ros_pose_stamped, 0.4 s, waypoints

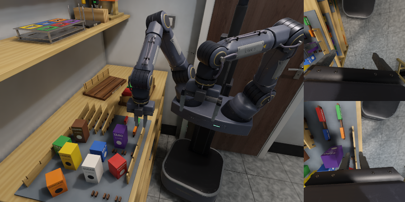R 479 -256 137, 0 0 -100, -27 96 0, 26. L 444 -33 268, 0 0 -100, 0 100 0, 110. Base. Camera 974 20 655, -75 -34 -57, -45 89 5
right_pose: {position: {x: 0.4790, y: -0.2562, z: 0.1372}, orientation: {x: -0.134, y: 0.991, z: 0.001, w: 0.002}}
right_gripper: {position: 0.0260}
left_pose: {position: {x: 0.4445, y: -0.0332, z: 0.2676}, orientation: {x: 0.000, y: -1.000, z: -0.001, w: 0.001}}
left_gripper: {position: 0.1100}
base: {forward: 0.0000, left: 0.0000, turn_left: 0.000}

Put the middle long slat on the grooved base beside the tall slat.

right_pose: {position: {x: 0.4787, y: -0.2549, z: 0.0635}, orientation: {x: -0.138, y: 0.990, z: 0.001, w: 0.000}}
left_pose: {position: {x: 0.4446, y: -0.0331, z: 0.2675}, orientation: {x: 0.000, y: -1.000, z: -0.001, w: 0.001}}
